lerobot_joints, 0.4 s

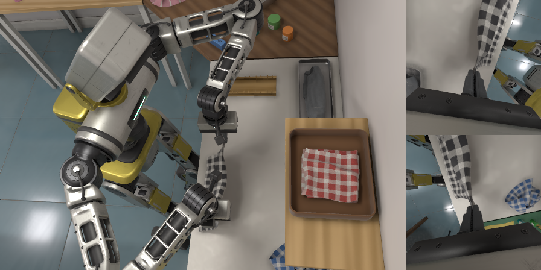R joints 75 53 -74 124 85 -93 -36, 364 -173 204, 2 8 -100, 97 25 4, 2. L joints 93 33 -94 130 87 -83 22, 305 66 204, 5 -6 -100, -97 -25 -4, 2. Torso joints 445. Base. Camera 592 -376 1222, -30 38 -88, 92 34 -17
{"right_j1.pos": 74.9, "right_j2.pos": 53.1, "right_j3.pos": -74.2, "right_j4.pos": 123.5, "right_j5.pos": 85.1, "right_j6.pos": -93.3, "right_j7.pos": -35.6, "right_grip.pos": 2, "left_j1.pos": 93.0, "left_j2.pos": 32.8, "left_j3.pos": -94.4, "left_j4.pos": 130.2, "left_j5.pos": 86.6, "left_j6.pos": -83.2, "left_j7.pos": 22.1, "left_grip.pos": 2, "t1.pos": 445.2, "forward.pos": 0.0, "left.pos": 0.0, "turn_left.pos": 0.0}

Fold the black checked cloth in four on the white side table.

{"right_j1.pos": 74.6, "right_j2.pos": 51.0, "right_j3.pos": -77.3, "right_j4.pos": 119.1, "right_j5.pos": 79.2, "right_j6.pos": -88.0, "right_j7.pos": -37.9, "right_grip.pos": 2, "left_j1.pos": 91.7, "left_j2.pos": 33.7, "left_j3.pos": -97.3, "left_j4.pos": 127.1, "left_j5.pos": 79.8, "left_j6.pos": -82.1, "left_j7.pos": 18.6, "left_grip.pos": 2, "t1.pos": 444.7, "forward.pos": 0.0, "left.pos": 0.0, "turn_left.pos": 0.0}
